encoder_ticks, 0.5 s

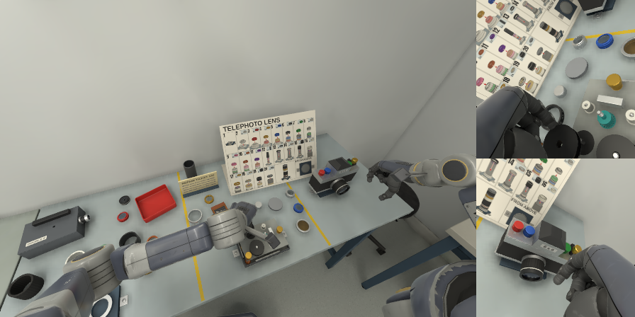R joints 98 65 -75 99 68 -70 -3, 422 -480 212, 0 0 -100, 100 -5 0, 34, tips 15 13 124, 15 80 125, 6 44 75, -10 40 66, -21 39 59. L joints 17 41 -88 104 13 -79 53, 390 -70 101, 0 0 -100, -89 47 1, 25, tips 15 -18 124, 15 -70 125, 6 -45 63, -10 -42 56, -22 -42 51. Torso joints 688. Base. Camera 114 -12 701, 70 -8 -71, -11 -99 0
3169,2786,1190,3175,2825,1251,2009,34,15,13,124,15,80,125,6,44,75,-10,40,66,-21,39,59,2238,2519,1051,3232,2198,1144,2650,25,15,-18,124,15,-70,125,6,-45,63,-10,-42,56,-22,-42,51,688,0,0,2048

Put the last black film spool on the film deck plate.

3169,2786,1190,3175,2825,1251,2009,35,16,13,124,15,80,125,6,44,75,-10,40,67,-21,39,60,2208,2508,1051,3203,2179,1166,2661,9,16,-35,121,17,-53,121,6,-45,63,-11,-42,56,-22,-42,51,688,0,0,2048
